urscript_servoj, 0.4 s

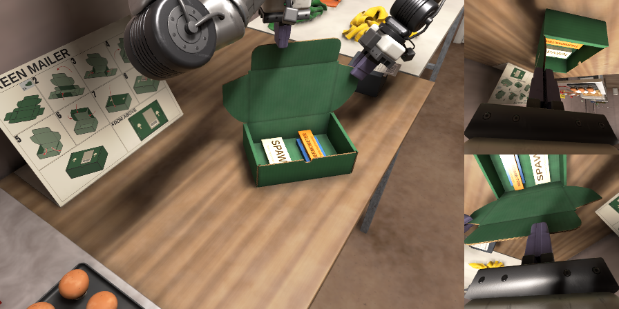R joints 39 4 -114 125 34 -101 -43, 84 36 1098, -1 0 -100, -18 -98 0, 0. L joints 22 66 -103 116 39 -17 -36, 110 238 987, -8 -57 -82, 98 -18 2, 2. Torso joints 676. Base. Camera 756 -327 1476, -68 25 -69, 36 93 -1
servoj([0.6750, 0.0760, -1.9912, 2.1864, 0.5965, -1.7628, -0.7456]) # right
rq_move(255) # right
servoj([0.3907, 1.1476, -1.7980, 2.0233, 0.6761, -0.2882, -0.6330]) # left
rq_move(249) # left
set_torso([0.676])
set_base([0.000, 0.000, 0.0000])

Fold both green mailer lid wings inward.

servoj([0.7105, 0.1217, -1.9794, 2.1482, 0.6056, -1.6932, -0.8003]) # right
servoj([0.3880, 1.1501, -1.7974, 2.0264, 0.6704, -0.2884, -0.6348]) # left
rq_move(255) # left
